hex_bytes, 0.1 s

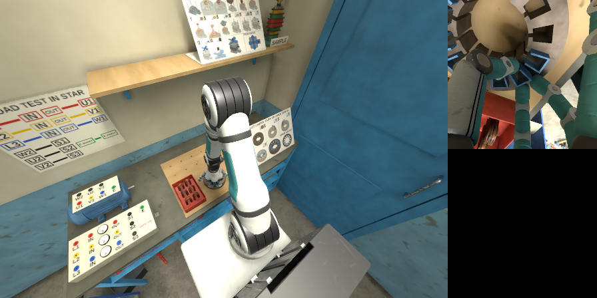R -57 818 454, -1 100 1, 13 1 -99, 20, tips 0 -20 146, 96 -31 142, 10 14 146, -9 13 146, -89 -29 145. Base. Camera 885, 0 75 66, 100 0 0

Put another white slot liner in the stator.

7FE7C17838027F5880C498007EA7FE8397ED7DA80C80D8007F181380079F7DA7C0800800800
